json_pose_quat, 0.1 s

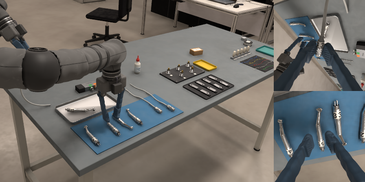R 635 -384 55, -1 -4 -100, 99 -17 0, 25. L 507 -99 193, 27 -58 -77, 60 73 -34, 15. Camera 44 -1035 678, 64 58 -50, 70 -71 7
{"right": {"position": [0.635, -0.384, 0.055], "rotation": [0.014, 0.765, 0.644, -0.015], "gripper": 0.025}, "left": {"position": [0.507, -0.099, 0.193], "rotation": [0.225, 0.269, 0.901, -0.255], "gripper": 0.015}}

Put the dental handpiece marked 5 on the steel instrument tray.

{"right": {"position": [0.635, -0.384, 0.045], "rotation": [0.014, 0.766, 0.643, -0.015]}, "left": {"gripper": 0.000}}
